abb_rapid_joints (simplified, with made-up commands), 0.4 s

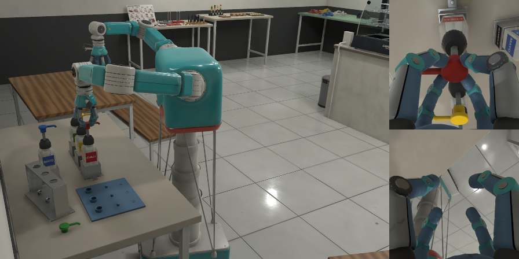R joints 84 94 -69 108 -73 94 13, 397 -423 298, -1 0 -100, -93 -36 0, 49, tips 0 -31 123, 31 0 123, 0 31 123, -31 0 123. L joints 97 58 -84 107 -78 81 127, 438 184 230, 1 0 -100, 52 85 1, 24, tips 0 18 122, 18 0 121, 0 -19 122, -20 0 122. Torso joints 442. Base. Camera 302 1678 825, -18 -90 -39, -98 19 2
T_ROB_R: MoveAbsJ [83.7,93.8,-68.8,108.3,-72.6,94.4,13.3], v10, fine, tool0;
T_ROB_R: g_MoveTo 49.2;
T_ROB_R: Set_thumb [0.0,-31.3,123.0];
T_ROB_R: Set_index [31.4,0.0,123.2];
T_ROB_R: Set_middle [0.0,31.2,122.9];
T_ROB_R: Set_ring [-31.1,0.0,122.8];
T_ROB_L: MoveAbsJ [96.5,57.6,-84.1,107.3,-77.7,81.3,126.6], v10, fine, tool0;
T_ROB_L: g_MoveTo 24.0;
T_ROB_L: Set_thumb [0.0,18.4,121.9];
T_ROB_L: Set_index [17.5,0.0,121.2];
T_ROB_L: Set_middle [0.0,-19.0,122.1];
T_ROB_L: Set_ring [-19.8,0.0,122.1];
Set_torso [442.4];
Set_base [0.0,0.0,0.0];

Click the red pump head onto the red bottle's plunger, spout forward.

T_ROB_R: MoveAbsJ [83.8,93.7,-68.8,108.0,-72.5,94.6,13.2], v10, fine, tool0;
T_ROB_R: g_MoveTo 48.8;
T_ROB_R: Set_thumb [0.0,-30.9,122.9];
T_ROB_R: Set_index [31.0,0.0,123.2];
T_ROB_R: Set_middle [0.0,30.5,122.7];
T_ROB_R: Set_ring [-30.6,0.0,122.7];
T_ROB_L: MoveAbsJ [96.3,57.4,-84.3,107.0,-77.3,81.6,126.3], v10, fine, tool0;
T_ROB_L: g_MoveTo 9.1;
T_ROB_L: Set_thumb [0.0,-2.5,109.5];
T_ROB_L: Set_index [-10.4,0.0,102.8];
T_ROB_L: Set_middle [0.0,11.4,102.3];
T_ROB_L: Set_ring [10.6,0.0,102.2];
